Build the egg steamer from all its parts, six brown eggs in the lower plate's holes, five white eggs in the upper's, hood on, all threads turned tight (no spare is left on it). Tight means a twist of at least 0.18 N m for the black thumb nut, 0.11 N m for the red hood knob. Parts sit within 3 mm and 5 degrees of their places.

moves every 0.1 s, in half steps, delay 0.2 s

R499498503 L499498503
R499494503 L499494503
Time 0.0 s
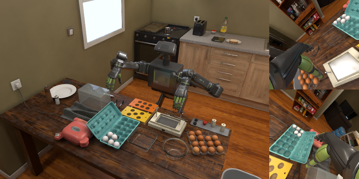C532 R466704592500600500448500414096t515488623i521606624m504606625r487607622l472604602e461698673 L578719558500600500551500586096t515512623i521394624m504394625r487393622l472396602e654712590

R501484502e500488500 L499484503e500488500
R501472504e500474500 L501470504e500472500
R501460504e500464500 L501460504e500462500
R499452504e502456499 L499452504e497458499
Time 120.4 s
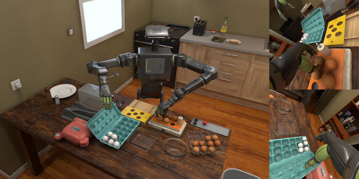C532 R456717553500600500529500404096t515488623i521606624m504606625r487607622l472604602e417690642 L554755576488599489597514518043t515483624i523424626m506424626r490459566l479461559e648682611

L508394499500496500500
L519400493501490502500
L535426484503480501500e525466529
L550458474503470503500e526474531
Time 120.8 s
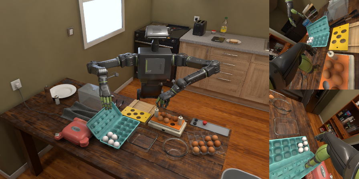C532 R456717553500600500529500404096t515488623i521606624m504606625r487607622l472604602e417690642 L556733575488599489596515522043t515483624i523424626m506424626r490460566l479461559e652672616

L557486468501464504500
L559506469501464504500
L557518470503464503500
L557522470504464505500
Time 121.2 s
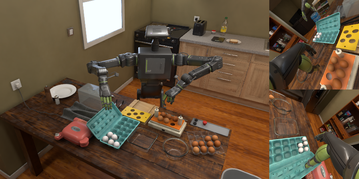C532 R456717553500600500529500404096t515488623i521606624m504606625r487607622l472604602e417690642 L567728568488598488588516545043t515483624i523424626m506424626r490460566l479461559e658668622

L559522469501464504500
L559522469501464504500
L557522470501464504500
L557524470501462504500e513510514
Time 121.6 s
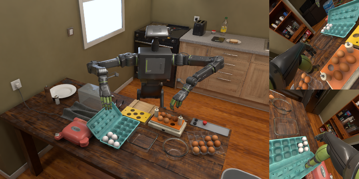C532 R456717553500600500529500404096t515488623i521606624m504606625r487607622l472604602e417690642 L581734561488598486570518570043t515483624i523424626m506424626r490460566l479461559e662671627

L558522467501462504500e510512511
L557520468503464503500
L557524470503464503500
L557522470501464504500
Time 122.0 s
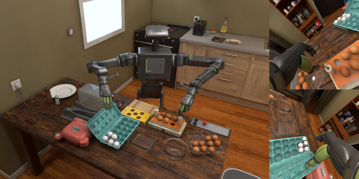C532 R456717553500600500529500404096t515488623i521606624m504606625r487607622l472604602e417690642 L594740553489598486547518586043t515483624i523424626m506424626r490460566l479461559e665674630

L557522470501464504500
L557522468501464504500
R501498502 L557522468503464503500
L557522468503464503500
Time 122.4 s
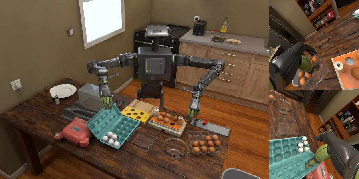C532 R456717553500600500529500404096t515488623i521606624m504606625r487607622l472604602e417690642 L604744547490598484525518595043t515482624i523424626m506424626r490460566l479461559e666679631

L557522470501464504500
L557522470501464504500e495508491
L557522470501464504500
L557522468501464504500
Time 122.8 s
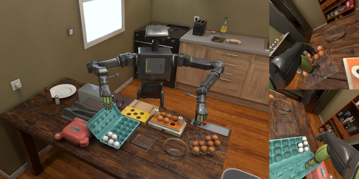C532 R456717553500600500529500404096t515488623i521606624m504606625r487607622l472604602e417690642 L617750540491598484498516599043t515483624i523424626m506424626r490460566l479461559e666682630

L555524468503464503500
L557522468503464503500
L557522470501462504500
L555520470501464504500
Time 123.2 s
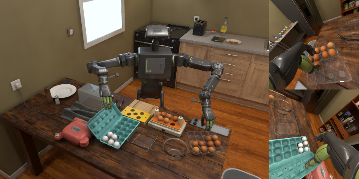C532 R456717553500600500529500404096t515488623i521606624m504606625r487607622l472604602e417690642 L630755533493598484471513595043t515483624i523424626m506424626r490460566l479461559e663685626

L557522470503464501500e474508469
Re501502497 L557522468503464501500
L555522468501464504500
L550524474501466504500
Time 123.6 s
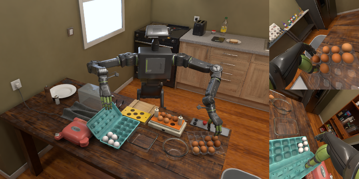C532 R456717553500600500529500404096t515488623i521606624m504606625r487607622l472604602e417689642 L642760526495599484446511584043t515482624i523424626m506424626r490460566l479461559e659688621

L534520482501478502500
L516520492500490500500
L506512500
L503502501
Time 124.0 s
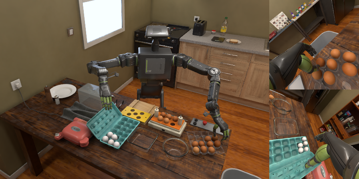C532 R456717553500600500529500404096t515488623i521606624m504606625r487607622l472604602e417690642 L650765521496599485432508573043t515483624i523424626m506424626r490460566l479461559e654692617

hold
L499498503500500500500
L499500503t500503500i500497500m500496500
L499508503
L499518503e490506491
L499530503e488512489
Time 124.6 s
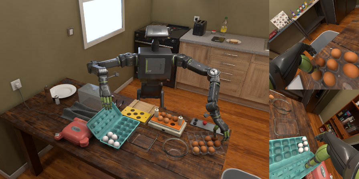C532 R456717553500600500529500404096t515488623i521606624m504606625r487607622l472604602e417690642 L650766521496599484432509573046t515484624i523422626m506422626r490460566l479461559e654693616

L500534500e486518490
L501532502
L501522502
L499512503
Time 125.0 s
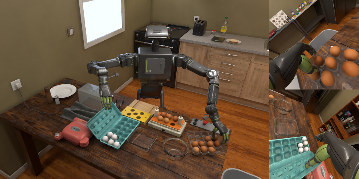C532 R456717553500600500529500404096t515488623i521606624m504606625r487607622l472604602e417690642 L650773521496599485432509573049t515485624i523421626m506420626r490460566l479461559e652696615

hold
L501498502
hold
Lt500494500i500505500m500506500
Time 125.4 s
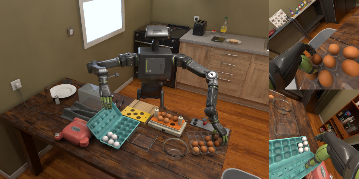C532 R456717553500600500529500404096t515488623i521606624m504606625r487607622l472604602e417690642 L650776521496599484432509573049t515485624i523421626m506420626r490460566l479461559e651697614

hold
Li500505500
Lt500496500i500505500m500506500
Lt500496500i500505500m500506500
Lt500496500i500505500m500506500
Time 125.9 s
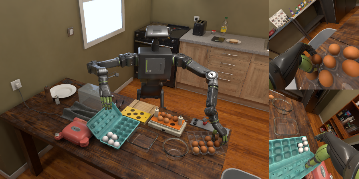C532 R456717553500600500529500404096t515488623i521606624m504606625r487607622l472604602e417690642 L650776521496599484432509573038t515480624i523426626m506427626r490460566l479461559e651697614

Li500502499m500502499
Lt501490498i500504499m500504498r500500497l500499498
Lt501483496i499507498m500507497l501500497
Lt501482495i499508498l501499497
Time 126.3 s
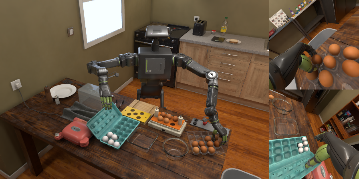C532 R456717553500600500529500404096t515488623i521606624m504606625r487607622l472604602e417690642 L650776521496599484432509573035t515479625i524428625m506429626r490460566l479461559e651697614

Lt501482496i499510498m500509497r500500497l501499497
Lr500500497
Ll500500498
Lr500500497l500500498
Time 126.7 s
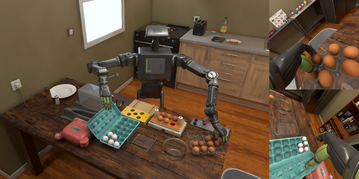C532 R456717553500600500529500404096t515488623i521606624m504606625r487607622l472604602e417690642 L650776521496599484432509573033t515477624i524429625m506429625r490460562l479460555e651697614

hold
L501496502t502482496r500499497l500499498
L498488501
L496474499
L496454501r499499498l500499498
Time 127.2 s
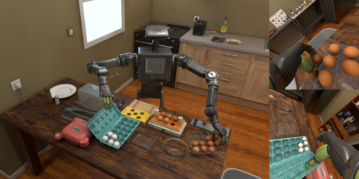C532 R456717553500600500529500404096t515488623i521606624m504606625r487607622l472604602e417690642 L650775521496599484432509573033t515478624i524429625m506430625r491459558l479459552e651696614

L495438504
L483426512499504498500e517458511
Re502504495 L464424523499510498500
L439434538501518496500r500498499
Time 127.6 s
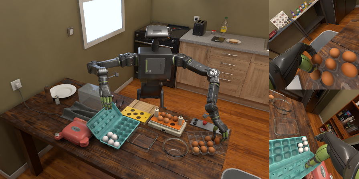C532 R456717553500600500529500404096t515488623i521606624m504606625r487607622l472604602e417689642 L648764522496599484433509574033t515478624i524429625m506430625r490458556l478458551e655690617

L420452551502526493500
L411454554502528493500e514474516
L410456557502528493500e508472510
L409456555502528493500e501472504
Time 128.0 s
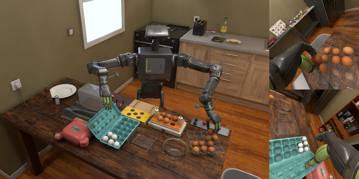C532 R456717553500600500529500404096t515488623i521606624m504606625r487607622l472604602e417690642 L629750533498599485449512585033t515478624i524429625m506430625r490457555l478458550e659684621

L411460556502528493500
L409458555502528493500
L409458555502528493500
L410458557502528493500
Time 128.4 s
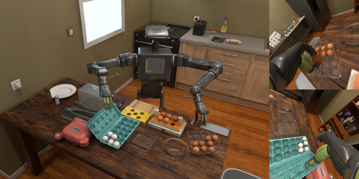C532 R456717553500600500529500404096t515488623i521606624m504606625r487607622l472604602e417690642 L610742544501599486468514594033t515478624i524429625m506430625r490457555l478458550e660679622

L410458557502528493500e479468482
L411460554502528493500
L411468554502528493500
L416498552502526493500
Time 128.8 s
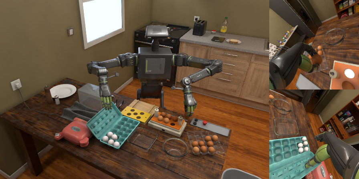C532 R456717553500600500529500404096t515488623i521606624m504606625r487607622l472604602e417690642 L592734554504599486487514598033t515478624i524429625m506430625r490457555l478458550e655673618

L425530547502522495500
L452562532501514497500e465522467
L480580515500506500500
L496588508500504500500t503482495
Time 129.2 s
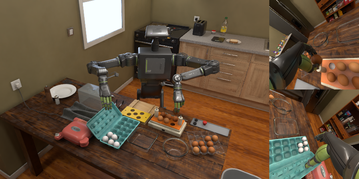C532 R455717553500600500529500404096t515488623i521606624m504606625r487607622l472604602e417690642 L576742564506599487504513599033t515478624i524429625m506430625r490457555l478458550e647674611

L501582504
L503560501
L503536501e492520494
L501516502e494506496
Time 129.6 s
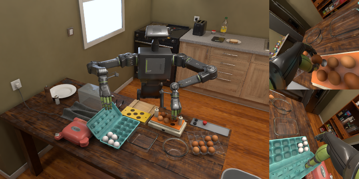C532 R456717553500600500529500404096t515488623i521606624m504606625r487607622l472604602e417690642 L576757564506599487505513599033t516477624i524429625m506430625r490457555l478458550e645685609

hold
hold
hold
hold
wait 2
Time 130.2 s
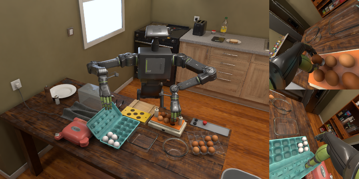C532 R456717553500600500529500404096t515488623i521606624m504606625r487607622l472604602e417690642 L576759564506599487505513599033t516477624i524429625m506430625r490457555l478458550e644686608

L503506503498498501500
L505516502499496503500
L503524503
L503524503
L501518502
L501512502
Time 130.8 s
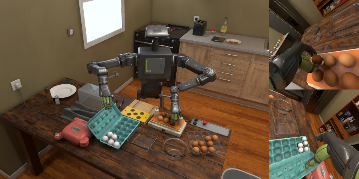C532 R456717553500600500529500404096t515488623i521606624m504606625r487607622l472604602e417690642 L576763564505599486503513599033t516477624i524429625m506430625r490457555l478458550e644689608

Lt501482496i498510498
hold
hold
L503500501t501487497i499508498m500507498
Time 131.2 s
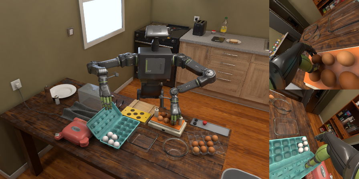C532 R456717553500600500529500404096t515488623i521606624m504606625r487607622l472604602e417690642 L576766564505599486503514599033t516477624i524429625m506430625r490457555l478458550e644690608

Lt501490498i499506499m500505499
Lt500492498i499505499m500504499
Lt500493499r500500501l500500501
Lt500494499i499504499m500503499r500501502
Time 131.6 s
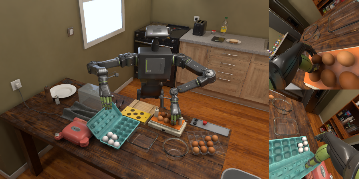C532 R456717553500600500529500404096t515488623i521606624m504606625r487607622l472604602e417690642 L576766564505599486503514599034t515478624i524429625m506429625r490457555l478458550e644690608

Lt500495499l501501502
Li500503500r500501503l501501502
Lm500502500l501501503
Lt500496500r500501503
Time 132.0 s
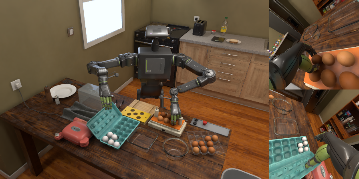C532 R456717553500600500529500404096t515488623i521606624m504606625r487607622l472604602e417690642 L576766564505599486503514599035t515479624i523428625m506429625r490458558l479459552e644690608

hold
Lt500498500i500501500m500501500r500501500l500500499
Lt500501500i500499500m500500499r500499498
Lt500503500i500497500m500498500
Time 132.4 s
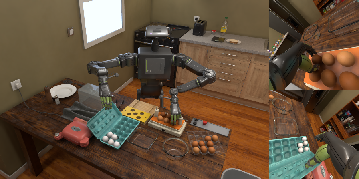C532 R456717553500600500529500404096t515488623i521606624m504606625r487607622l472604602e417690642 L576766564505599486503514599035t515479624i524428626m506429626r490459560l479459554e644690608

Lt500504500i500496500m500497500
Lm500497500
Lt500501500
hold
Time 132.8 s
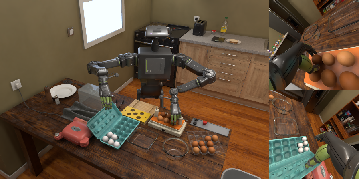C532 R456717553500600500529500404096t515488623i521606624m504606625r487607622l472604602e417690642 L576766564505599486503514599042t515482624i524424626m506425626r490458559l478459553e644690608

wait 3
L501498504t500500499
L501496504
L503490501
L503484501t500501500
L503474501m500499500r500500502l500500501e500482500
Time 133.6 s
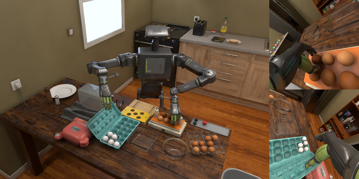C532 R456717553500600500529500404096t515488623i521606624m504606625r487607622l472604602e417690642 L576766564505599487503513599042t515481624i524424626m506425626r490458558l478459553e644690608

L501464502e500476500
L501464502t500500501l500500502e503480501
L501474502r500500502e501486502
L503484501l500500502
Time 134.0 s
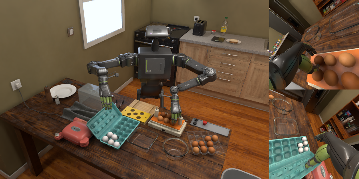C532 R456717553500600500529500404096t515488623i521606624m504606625r487607622l472604602e417690642 L576760564505599486503514599043t515482624i524424626m506424626r490458560l478459554e645686608

Lr500500502
Lr500500502l500500502
hold
Lt500502500i500499500m500499500r500500502l500500502
